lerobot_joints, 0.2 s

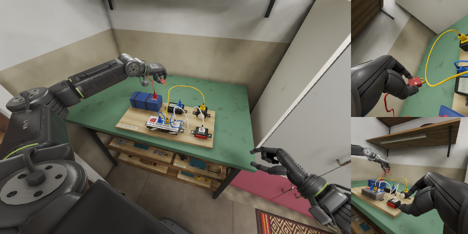R joints 49 73 -73 133 24 -1 79, 411 -83 161, 6 79 -61, 77 35 54, 11, tips 13 22 105, 13 56 105, 6 36 62, -8 34 56, -18 33 50. L joints 67 73 -63 94 77 -35 -9, 618 386 196, 44 6 -90, -82 44 -37, 7, tips 13 -25 104, 13 -51 105, 6 -38 52, -8 -36 47, -18 -35 43. Torso joints 672. Base. Head 29 46. Camera 124 39 543, 61 33 -72, 48 -88 0
{"right_j1.pos": 49.5, "right_j2.pos": 73.2, "right_j3.pos": -73.0, "right_j4.pos": 132.7, "right_j5.pos": 24.1, "right_j6.pos": -1.0, "right_j7.pos": 79.0, "right_grip.pos": 14, "right_thumb_x.pos": 13.1, "right_thumb_y.pos": 22.4, "right_thumb_z.pos": 104.9, "right_index_x.pos": 12.5, "right_index_y.pos": 56.1, "right_index_z.pos": 105.1, "right_middle_x.pos": 5.7, "right_middle_y.pos": 36.3, "right_middle_z.pos": 62.3, "right_ring_x.pos": -8.0, "right_ring_y.pos": 33.6, "right_ring_z.pos": 55.7, "right_little_x.pos": -17.6, "right_little_y.pos": 33.3, "right_little_z.pos": 49.7, "left_j1.pos": 67.1, "left_j2.pos": 73.0, "left_j3.pos": -63.1, "left_j4.pos": 93.7, "left_j5.pos": 77.3, "left_j6.pos": -35.1, "left_j7.pos": -8.7, "left_grip.pos": 8, "left_thumb_x.pos": 13.4, "left_thumb_y.pos": -24.9, "left_thumb_z.pos": 104.3, "left_index_x.pos": 13.1, "left_index_y.pos": -51.1, "left_index_z.pos": 105.2, "left_middle_x.pos": 5.7, "left_middle_y.pos": -37.5, "left_middle_z.pos": 52.5, "left_ring_x.pos": -8.4, "left_ring_y.pos": -36.0, "left_ring_z.pos": 46.7, "left_little_x.pos": -18.3, "left_little_y.pos": -34.9, "left_little_z.pos": 42.6, "t1.pos": 671.7, "forward.pos": 0.0, "left.pos": 0.0, "turn_left.pos": 0.0, "pan.pos": 28.7, "tilt.pos": 45.7}

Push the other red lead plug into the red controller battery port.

{"right_j1.pos": 49.4, "right_j2.pos": 73.2, "right_j3.pos": -72.9, "right_j4.pos": 132.7, "right_j5.pos": 24.1, "right_j6.pos": -1.1, "right_j7.pos": 79.0, "right_grip.pos": 14, "right_thumb_x.pos": 12.9, "right_thumb_y.pos": 22.5, "right_thumb_z.pos": 104.9, "right_index_x.pos": 12.4, "right_index_y.pos": 56.0, "right_index_z.pos": 105.1, "right_middle_x.pos": 5.7, "right_middle_y.pos": 36.2, "right_middle_z.pos": 62.3, "right_ring_x.pos": -8.0, "right_ring_y.pos": 33.6, "right_ring_z.pos": 55.7, "right_little_x.pos": -17.4, "right_little_y.pos": 33.3, "right_little_z.pos": 49.8, "left_j1.pos": 65.0, "left_j2.pos": 78.2, "left_j3.pos": -63.2, "left_j4.pos": 99.7, "left_j5.pos": 82.9, "left_j6.pos": -31.6, "left_j7.pos": -23.3, "left_grip.pos": 0, "left_thumb_x.pos": 15.4, "left_thumb_y.pos": -52.5, "left_thumb_z.pos": 92.4, "left_index_x.pos": 17.9, "left_index_y.pos": -25.1, "left_index_z.pos": 92.2, "left_middle_x.pos": 5.7, "left_middle_y.pos": -37.4, "left_middle_z.pos": 53.2, "left_ring_x.pos": -8.6, "left_ring_y.pos": -35.8, "left_ring_z.pos": 46.9, "left_little_x.pos": -17.8, "left_little_y.pos": -34.2, "left_little_z.pos": 43.3, "t1.pos": 671.7, "forward.pos": 0.0, "left.pos": 0.1, "turn_left.pos": 0.0, "pan.pos": 28.7, "tilt.pos": 45.7}
